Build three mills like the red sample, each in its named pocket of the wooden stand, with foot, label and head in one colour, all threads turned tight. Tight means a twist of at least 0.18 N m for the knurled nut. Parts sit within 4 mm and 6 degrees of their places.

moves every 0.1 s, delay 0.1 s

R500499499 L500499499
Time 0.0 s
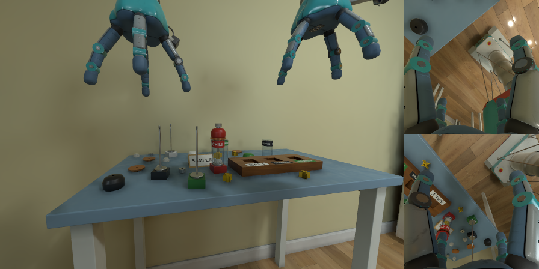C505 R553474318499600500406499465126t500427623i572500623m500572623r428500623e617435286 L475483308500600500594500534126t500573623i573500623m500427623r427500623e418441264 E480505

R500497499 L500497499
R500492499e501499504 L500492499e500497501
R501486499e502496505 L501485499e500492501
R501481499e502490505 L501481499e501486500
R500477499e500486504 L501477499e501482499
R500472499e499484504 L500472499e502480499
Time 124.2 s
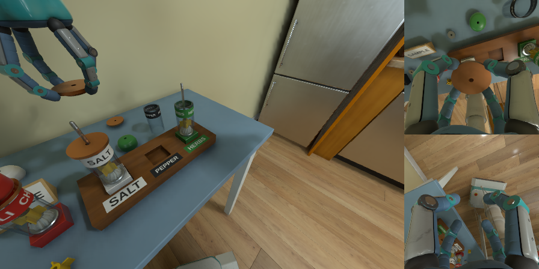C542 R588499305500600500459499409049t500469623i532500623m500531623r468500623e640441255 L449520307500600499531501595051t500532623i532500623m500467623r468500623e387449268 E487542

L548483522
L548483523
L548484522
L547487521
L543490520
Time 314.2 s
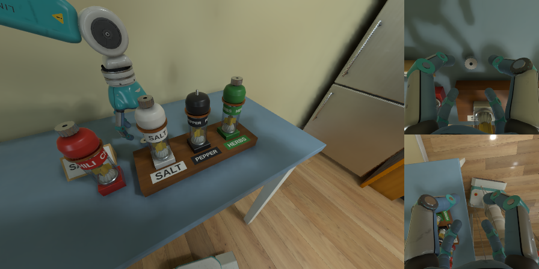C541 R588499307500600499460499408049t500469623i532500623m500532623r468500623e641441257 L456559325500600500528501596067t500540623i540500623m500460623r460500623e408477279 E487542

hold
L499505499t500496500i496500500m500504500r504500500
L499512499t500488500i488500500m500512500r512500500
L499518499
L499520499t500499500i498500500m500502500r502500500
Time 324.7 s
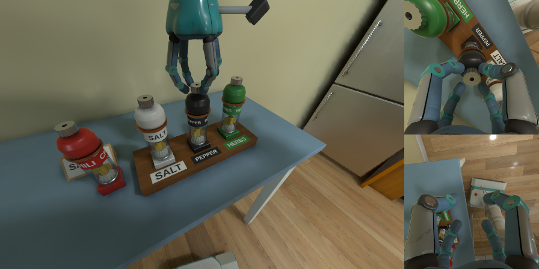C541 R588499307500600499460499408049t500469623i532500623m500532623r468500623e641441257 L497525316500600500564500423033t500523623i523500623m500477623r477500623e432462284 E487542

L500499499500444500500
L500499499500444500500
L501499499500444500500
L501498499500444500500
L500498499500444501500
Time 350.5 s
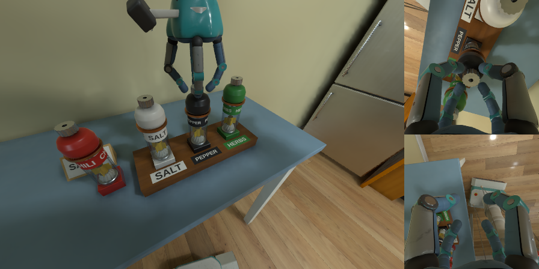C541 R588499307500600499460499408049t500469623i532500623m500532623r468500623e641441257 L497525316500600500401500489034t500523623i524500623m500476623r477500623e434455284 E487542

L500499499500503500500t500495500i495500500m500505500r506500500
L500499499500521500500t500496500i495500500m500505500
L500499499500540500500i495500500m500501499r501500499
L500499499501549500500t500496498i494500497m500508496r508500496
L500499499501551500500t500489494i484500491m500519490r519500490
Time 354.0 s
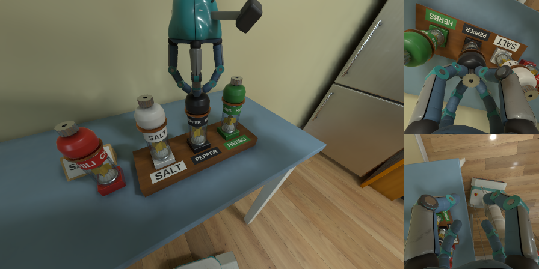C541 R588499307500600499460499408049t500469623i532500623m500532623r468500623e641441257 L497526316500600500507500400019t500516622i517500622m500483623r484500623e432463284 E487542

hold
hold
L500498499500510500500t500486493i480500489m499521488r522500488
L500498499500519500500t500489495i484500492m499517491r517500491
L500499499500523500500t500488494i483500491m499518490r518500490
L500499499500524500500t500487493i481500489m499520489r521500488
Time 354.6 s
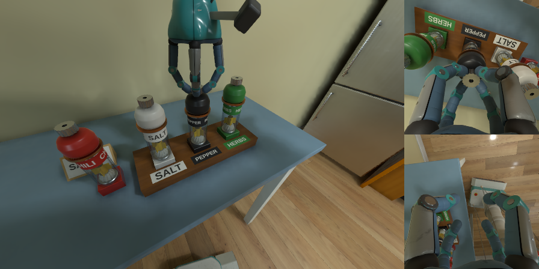C541 R588499307500600499460499408049t500469623i532500623m500532623r468500623e641441257 L497526315500600500495500400019t500516623i517500622m500483623r484500623e432463284 E487542

L500499499500524500500t500485492i479500488m499522488r523500487
L500498500500522500500t500484491i478500487m499523487r523500486
L500498500500514500500t500485491m499523487
Lm499522487
hold
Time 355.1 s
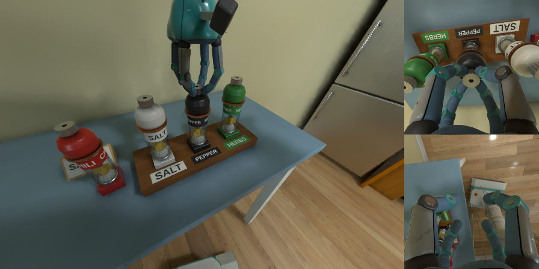C541 R588499307500600499460499408049t500469623i532500623m500532623r468500623e641441257 L497526315499600500459499409019t500516622i517500622m500483623r484500623e432464285 E487542

Lm499523487
Lt500484491i477500486m499524486r524500485
Lm499524486
L500498499m499524486r525500485
Lm499524486
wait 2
L500498499500502500500t500492496i488500494m500513494r513500494
Lt500501500i499500500m500501500r501500500
Lt500502500i501500500m500499500r499500500
L500498499t500502500i502500500m500498500r497500500
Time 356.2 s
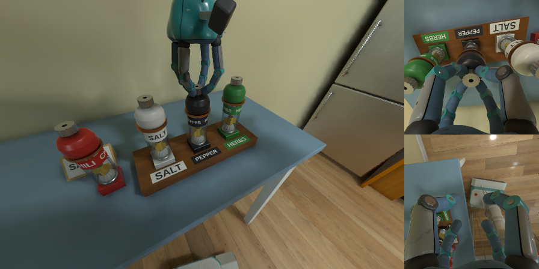C541 R588499307500600499460499408049t500469623i532500623m500532623r468500623e641441257 L497526315500600500458500409021t500517623i518500623m500482623r484500623e432464284 E487542

L500498499500500500500t500503499i503500499m500497499r496500499
L500497499t500508500i508500500m500492500r490500500
L500491499500499500500t500516500i517500500m500484500r483500500
L499483499500498500500t500520501i520500500m500479500r479500500
L492478495500494500500i516500500
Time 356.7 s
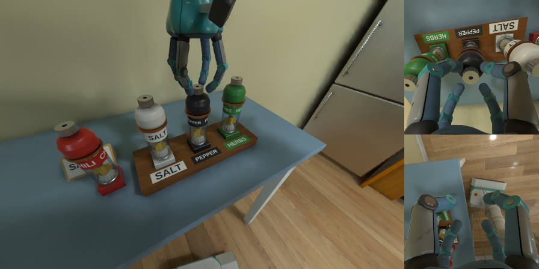C541 R588499307500600499460499408049t500469623i532500623m500532623r468500623e641441257 L497523315500600500459500409044t500529623i529500623m500472623r471500623e432463284 E487542

L483475490500490500500t500509500i509500500m500490500
L471475485500486500500
L461477480500483500500
L456481478500481500500
L455483477500481500500
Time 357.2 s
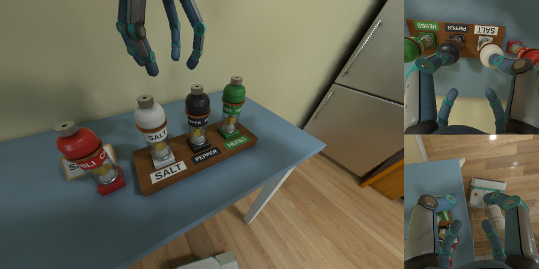C541 R588499307500600499460499408049t500469623i532500623m500532623r468500623e641441257 L483511308500600500481500402070t500542623i541500623m500459623r459500623e418455282 E487542

L455484476500481500500
L454485476500482500500
L454485477500482500500
L454486477499482500500
L454486477499481500500
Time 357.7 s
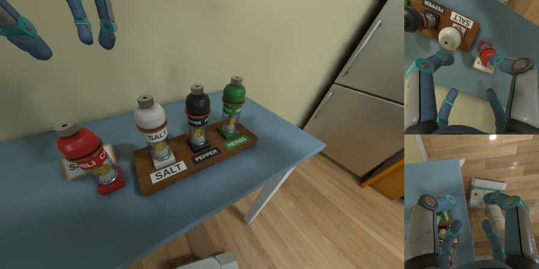C541 R588499307500600499460499408049t500469623i532500623m500532623r468500623e641441257 L458504296500600501516501401070t500542623i541500623m500459623r458500623e393449271 E487542

L454486476500481501500e462487462
L456486477500483501500
L461487479499485500500
L470491484499488500500
L480494490500492500500
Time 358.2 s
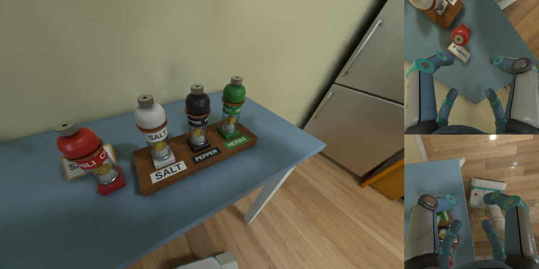C541 R588499307500600499460499408049t500469623i532500623m500532623r468500623e641441257 L437497286500600500544500410070t500542623i541500623m500459623r458500623e373444251 E487542

L490496495500496500500
hold
hold
hold
hold
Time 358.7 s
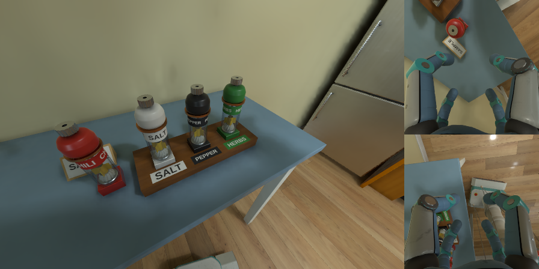C541 R588499307500600499460499408049t500469623i532500623m500532623r468500623e641441257 L431496283500600500551500414070t500542623i541500623m500459623r458500623e369443245 E487542

hold
hold
hold
hold
hold
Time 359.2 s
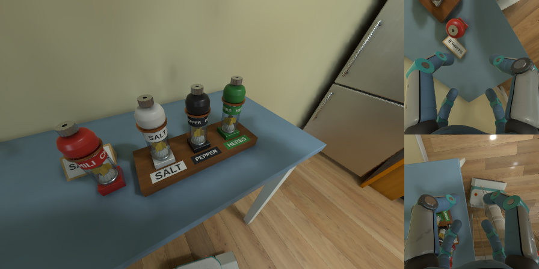C541 R588499307500600500460499408049t500469623i532500623m500532623r468500623e641441257 L431496283500600500551500414070t500542623i541500623m500459623r458500623e369443245 E487542

done
